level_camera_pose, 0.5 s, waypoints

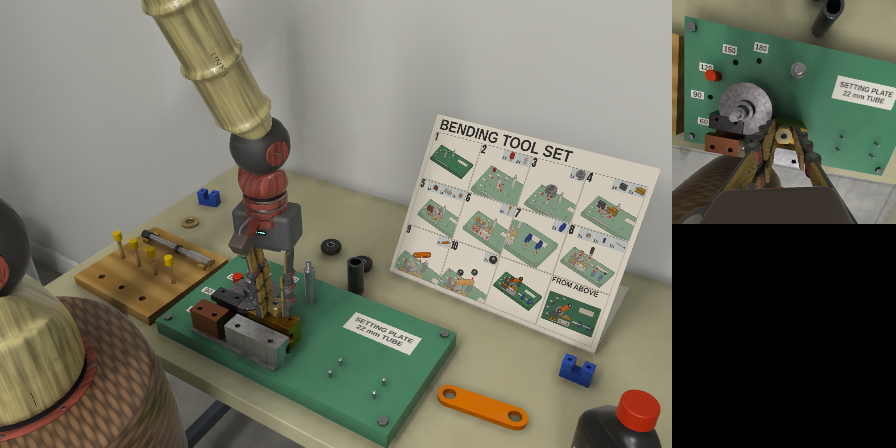R -114 656 768, 0 100 -1, 95 0 -32, 26. Base. Camera 754, -2 55 83, 100 3 0
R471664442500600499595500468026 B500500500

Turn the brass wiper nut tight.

R471664442500600500512500401000
